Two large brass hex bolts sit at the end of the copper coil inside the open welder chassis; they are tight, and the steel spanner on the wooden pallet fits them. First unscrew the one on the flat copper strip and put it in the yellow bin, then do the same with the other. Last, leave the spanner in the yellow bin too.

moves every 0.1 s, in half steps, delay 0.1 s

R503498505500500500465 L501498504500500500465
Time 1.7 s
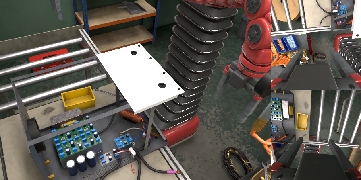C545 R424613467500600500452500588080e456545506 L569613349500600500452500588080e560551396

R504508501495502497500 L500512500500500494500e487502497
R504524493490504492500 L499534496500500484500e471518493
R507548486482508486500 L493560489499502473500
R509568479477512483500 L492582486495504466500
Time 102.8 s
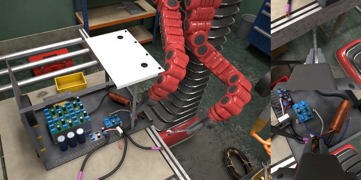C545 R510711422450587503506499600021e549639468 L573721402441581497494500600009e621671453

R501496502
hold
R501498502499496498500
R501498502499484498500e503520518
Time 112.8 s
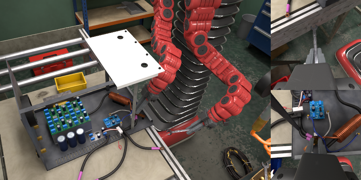C545 R511710421454587480461501592012e541658484 L573721402441581497494500600009e621671453

R498504501502454501500
R498504501502454501500e453518533
R498504501501456502500
R498504501500454500500
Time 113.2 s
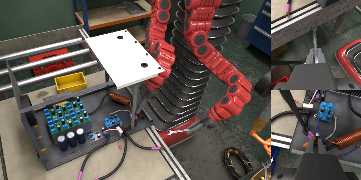C545 R511710421461587469437500578012e533663490 L573721402441581497494500600009e621671453

R500504500500454500500
R500504500502454499500
R500504500501456502500
R499504502501456502500
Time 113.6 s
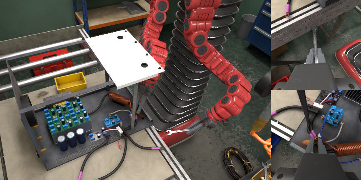C545 R511710421472587459418501557012e525666496 L573721402441581497494500600009e621671453

R499504502501454502500
R501504502502454499500
R501504502502454501500
R501504502502454501500
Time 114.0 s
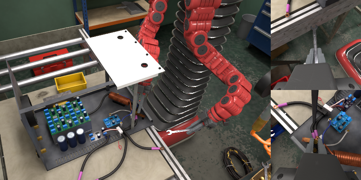C545 R511710421484586452405501532012e517667500 L573721402441581497494500600009e621671453

R501504502501454502500
R501504502500454500500
R499504504500456500500
R499504504502456501500
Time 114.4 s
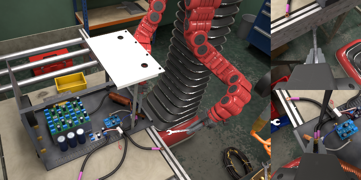C545 R512710420498586450400501504012e511667502 L573721402441581497494500600009e621671453

R499504504502456501500
R501504504502454501500
R501504504501454502500
R500504506501454502500
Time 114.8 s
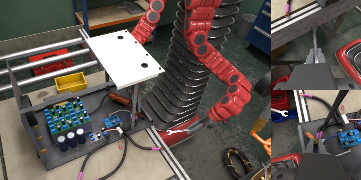C545 R512710420512587452403501477012e505665501 L573721402441581497494500600009e621671453

R500504506501460502500
hold
R500504506501490502510
R500504506501498502509
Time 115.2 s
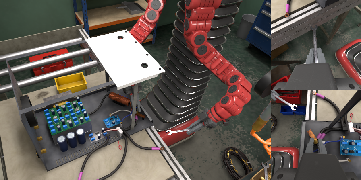C545 R512710420524586456411501454012e502663498 L573721402441581497494500600009e621671453

hold
hold
R501496502500506500500
R499494502500520500500
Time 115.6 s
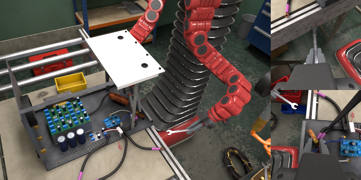C545 R512711421523587456411500453021e502663499 L573721402441581497494500600009e621671453

R499494502500534500500
R499496502500542500500
R500496500500544500500e520506513
R500498500500546500500
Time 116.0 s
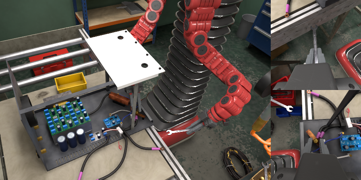C545 R512711421516587453405500469021e504665501 L573721402441581497494500600009e621671453

R499500502500546500500
R499500502498546501500
R498498501498546501500
R498496501500546500500
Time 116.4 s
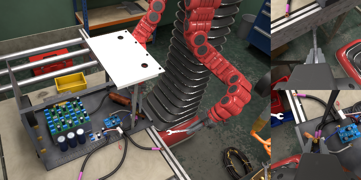C545 R511711421502587451400500497021e508666502 L573721402441581497494500600009e621671453

R499496502500546500500
R499498504501546502500
R499498504501546502500
R499498504500544500500
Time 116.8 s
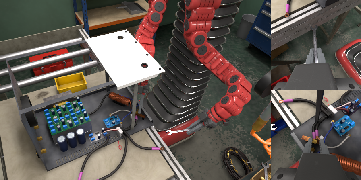C545 R511711420488587452403500525021e515667500 L573721402441581497494500600009e621671453

R499498504500544500500
R499498502500546500500
R499496504501546502500
R499496504501546502500
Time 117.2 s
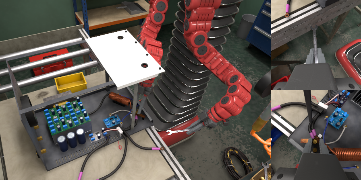C545 R511711421476587457414500550021e522666497 L573721402441581497494500600009e621671453

R499498504501546502500
R499498504500546500500
R501496504500546500500
R501496504500546500500
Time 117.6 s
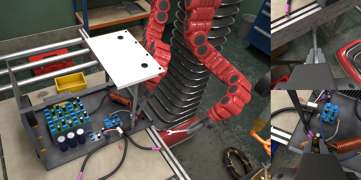C545 R510711421464587466431500572020e531664492 L573721402441581497494500600009e621671453

R502498506501546502500
R502498506501544502500
R502498506500544500500
R502498508500546500500
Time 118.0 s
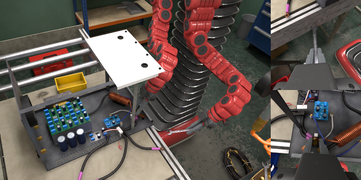C545 R510711421456587477454500589020e539660485 L573721402441581497494500600009e621671453

R502496506500546500500
R501496504500546500500e542436449
R501496504498546501500
R504498507500546500500e528424443
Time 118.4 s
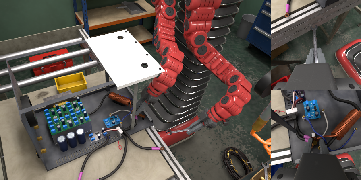C545 R510711421451587491481499598021e546652477 L573721402441581497494500600009e621671453

R503496505500538500500e512430445
R502492501500524500500
R500492500
hold
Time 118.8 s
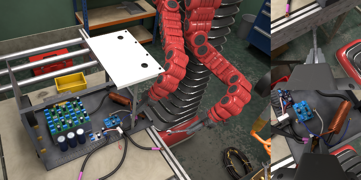C545 R510711422450586503505499600021e549640468 L573721402441581497494500600009e621671453

hold
hold
hold
hold
hold
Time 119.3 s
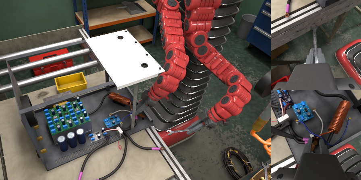C545 R510711422450587504506499600021e549639467 L573721402441581497494500600009e621671453

R499496504
hold
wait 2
R502498499498500501500
R503496497496498501500
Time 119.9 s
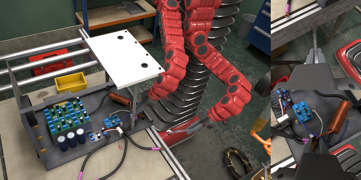C545 R510711422450587504506499600021e549640468 L573721402441581497494500600009e621671453

hold
hold
R499500504500500500500
R499500504500500500479
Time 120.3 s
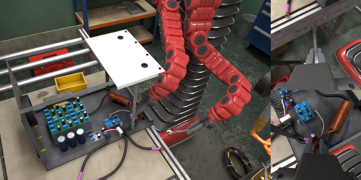C545 R510711421450586502505501600021e549641468 L573721402441581497494500600009e621671453

hold
hold
hold
hold
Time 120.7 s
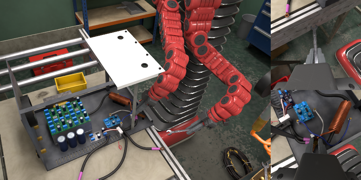C545 R510711421450587502505501600012e549641469 L573721402441581497494500600009e621671453

hold
R501498502500498500500
R501498502500486500500e503516518
R501498502500470500500e502536539
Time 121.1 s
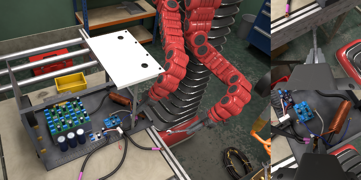C545 R510711421450587502504500600012e549641468 L573721402441581497494500600009e621671453

R500498500500458500500
R500498500500454500500
R500498500501454502500
R498500501501454502500
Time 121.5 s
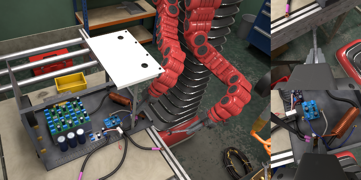C545 R510711421452587489480501598012e547650477 L573721402441581497494500600009e621671453

R498502501501454502500
R498502501500454500500
R500502500500454500500
R500502500501454502500
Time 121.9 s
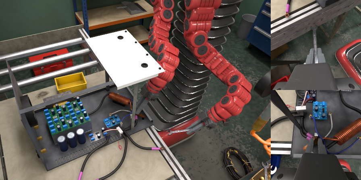C545 R511710421456587476453501588012e539658485 L573721402441581497494500600009e621671453

R500504500501456502500
R500504500501456502500
R500504500502454499500
R500504500502454499500e449508526
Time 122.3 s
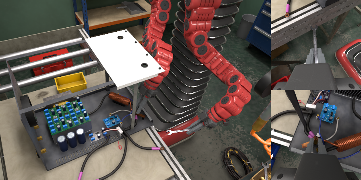C545 R511710421464586464431501572012e531663492 L573721402441581497494500600009e621671453

R500504500502454501500
R500504500501454502500
R500504500501454502500
R500504500501454502500
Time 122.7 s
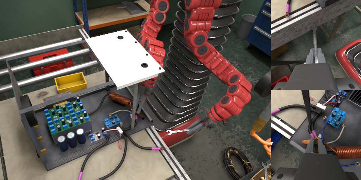C545 R511710420476586456413501550012e522665497 L573721402441581497494500600009e621671453

R500504500501454502500
R501504502502454501500
R501504502502456501500
R501504502501456502500
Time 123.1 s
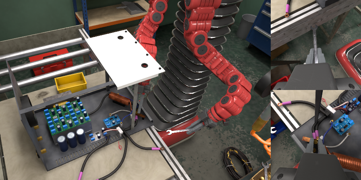C545 R511710420489586451403501523012e514665501 L573721402441581497494500600009e621671453

R501504502501454502500
R501504502501454502500
R501504504501454502500
R501504504501454502500
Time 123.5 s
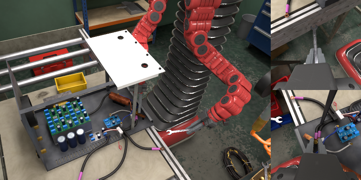C545 R512710420502586449400500496012e508665502 L573721402441581497494500600009e621671453

R501504504502454501500
R501504504502454501500
R501504504501456502500
R501504504498458501500
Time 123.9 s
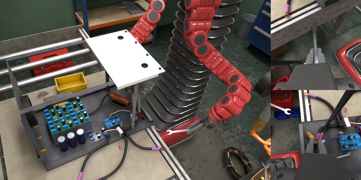C545 R512710420516586452405500468012e503664501 L573721402441581497494500600009e621671453

R501502504500470500500
hold
hold
hold
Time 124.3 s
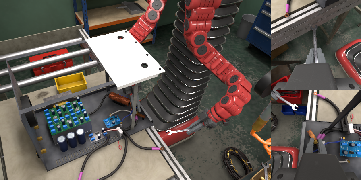C545 R512710420524586455412500453012e501662499 L573721402441581497494500600009e621671453

hold
R499496504501500502500
R499490504
hold
hold
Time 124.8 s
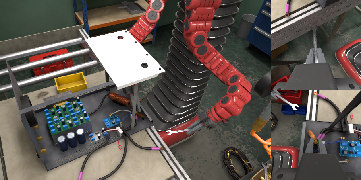C545 R512710420524586456412500453012e501662499 L573721402441581497494500600009e621671453

hold
R501496502
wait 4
R502498501
hold
R502498501
hold
hold
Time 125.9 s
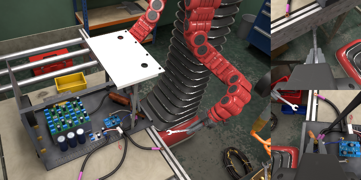C545 R512709420523586456412500453012e501662499 L573721402441581497494500600009e621671453

R501492504500504500500
R501486504500510500500
R502482506498522501500
R502482508498532499500
R500482508498540499500e509500518
